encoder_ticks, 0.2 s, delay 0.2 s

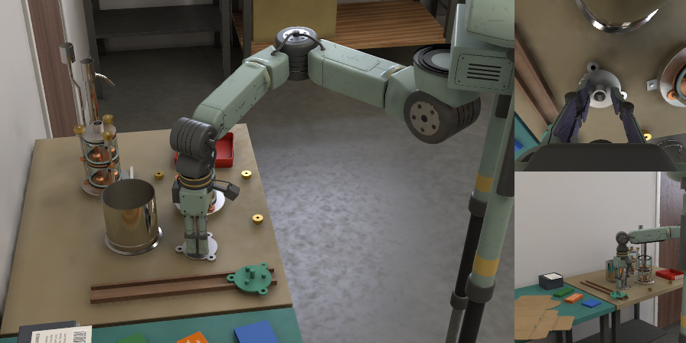R joints 34 90 -95 108 -91 85 -113, 675 164 29, 0 0 -100, 13 -99 0, 35. Torso joints 580. Base. Camera 267 1300 1026, 20 -80 -57, -97 -24 0
2433,3077,963,3280,1009,3013,760,35,580,0,0,2048

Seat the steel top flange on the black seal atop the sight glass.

2433,3078,964,3280,1010,3014,760,14,580,0,0,2048
